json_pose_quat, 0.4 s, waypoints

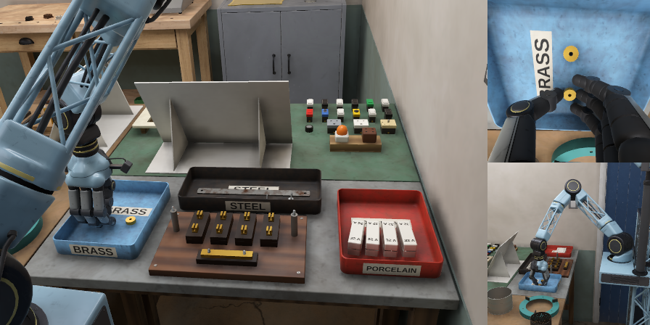R 579 126 11, 0 0 -100, -100 -2 0, 21, tips 0 -22 175, 30 14 176, 0 23 179, -30 14 176. Camera -278 -450 686, 84 20 -50, 20 -98 -6
{"arm": {"position": [0.579, 0.126, 0.011], "rotation": [0.001, -0.714, 0.700, 0.002], "gripper": 0.021, "thumb": [0.000, -0.022, 0.175], "index": [0.030, 0.014, 0.176], "middle": [0.000, 0.023, 0.179], "ring": [-0.030, 0.014, 0.176]}}

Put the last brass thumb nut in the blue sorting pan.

{"arm": {"position": [0.580, 0.125, 0.022], "gripper": 0.030, "thumb": [0.000, -0.028, 0.174], "index": [0.030, 0.021, 0.176], "middle": [0.000, 0.029, 0.178], "ring": [-0.030, 0.021, 0.176]}}
